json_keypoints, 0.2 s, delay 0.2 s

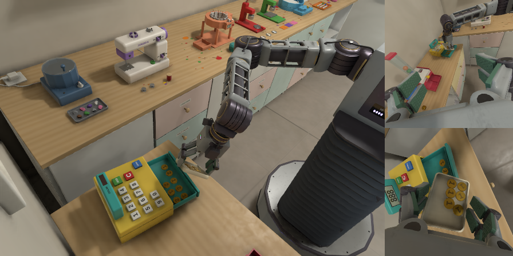R 680 -375 144, 29 -24 -93, -63 68 -38, 89. L 458 81 383, 39 -79 -47, -90 -44 -1, 112. Camera 1072 -66 818, -53 -45 -72, -71 70 8
{"right": {"points": [645.1, -345.3, 254.8, 713.9, -411.7, 164.2, 645.3, -337.5, 123.3]}, "left": {"points": [410.4, 176.0, 438.7, 398.3, 52.0, 381.9, 516.9, 110.0, 383.4]}}

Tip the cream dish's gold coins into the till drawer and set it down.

{"right": {"points": [658.9, -382.4, 265.6, 720.2, -442.0, 167.6, 670.5, -360.8, 138.0]}, "left": {"points": [410.3, 175.9, 438.6, 398.3, 51.9, 381.8, 516.9, 109.9, 383.5]}}
